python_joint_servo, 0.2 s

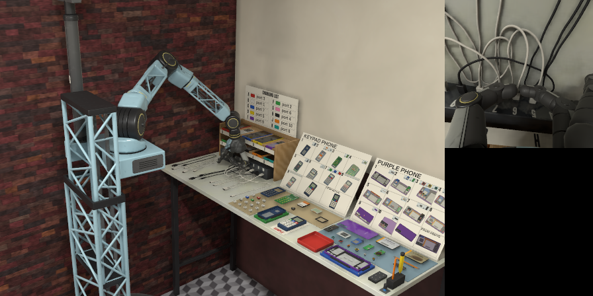R joints -46 69 -46 93 -107 -40 46, 793 179 28, 18 0 -98, -15 99 -2, 3, tips 0 -15 157, 30 125 157, 0 12 160, -30 122 160. Torso joints 654. Camera -784 -1840 1063, 55 76 -34, 81 -58 1
arm.servo_j([-0.796, 1.204, -0.805, 1.631, -1.871, -0.692, 0.796])
arm.gripper.move(0.003)
arm.move_thumb(0.000, -0.015, 0.157)
arm.move_index(0.030, 0.125, 0.157)
arm.move_middle(0.000, 0.012, 0.160)
arm.move_ring(-0.030, 0.122, 0.160)
torso.move(0.654)

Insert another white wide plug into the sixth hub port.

arm.servo_j([-0.796, 1.209, -0.809, 1.619, -1.877, -0.699, 0.808])
arm.move_thumb(0.000, -0.014, 0.157)
arm.move_ring(-0.030, 0.127, 0.156)
